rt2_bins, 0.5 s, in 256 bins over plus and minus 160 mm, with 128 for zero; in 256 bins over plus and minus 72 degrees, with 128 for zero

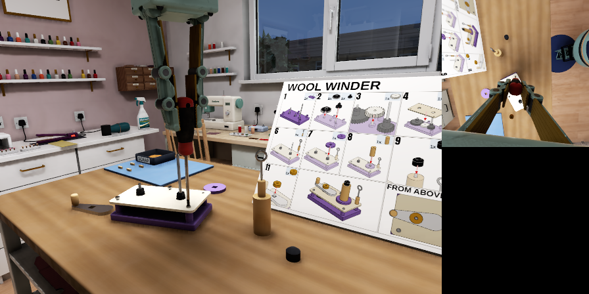R 605 10 218, 0 0 -100, -92 39 0, 31. Base. Camera 208 -296 270, 84 49 -22, 50 -87 -4

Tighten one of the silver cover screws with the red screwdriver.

0 127 129 128 127 128 86 255 128 128 128
